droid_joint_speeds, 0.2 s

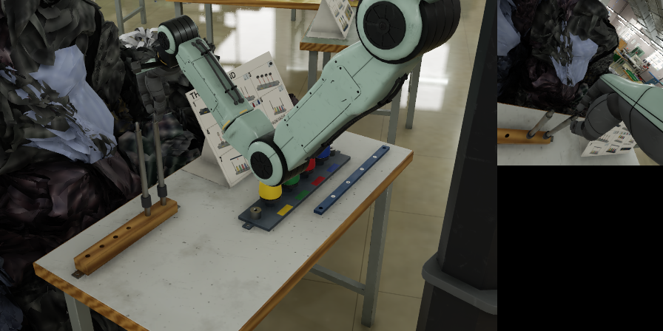R joints 1 31 98 -8 -90 11, 746 -22 1073, 4 -1 -100, 97 -25 4, 14, tips 20 32 148, 21 79 150, 8 53 90, -13 48 80. Torso joints 728. Camera -336 761 1695, 60 -62 -51, -72 -69 -1

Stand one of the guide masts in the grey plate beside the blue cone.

[0.00, -0.11, -0.12, 0.00, 0.23, 0.04, 0.88, 0.000, 0.000, 0.000, 0.000, 0.000, 0.000, 0.000, 0.000, 0.000, 0.000, 0.000, 0.000, 0.000]
